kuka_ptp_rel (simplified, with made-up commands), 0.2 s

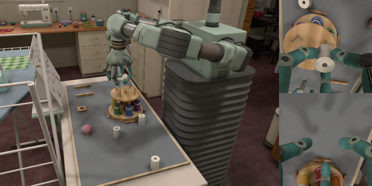R joints 101 42 -101 114 -115 100 65, 450 -191 113, 0 0 -100, -91 42 0, 50, tips 0 -33 146, 29 17 146, -29 16 147. L joints 108 17 -96 93 -107 107 82, 489 33 206, 0 0 -100, 75 67 0, 25, tips 0 19 146, 18 -10 146, -18 -10 146. Torso joints 367. Base. Camera 723 910 638, -31 -82 -48, -94 34 2

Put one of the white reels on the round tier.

R: GRIP(50.7)
L: PTP_REL {A1 -0.67, A2 0.05, A3 -0.14, A4 0.31, A5 -0.40, A6 -0.54, A7 0.49}
L: GRIP(10.2)
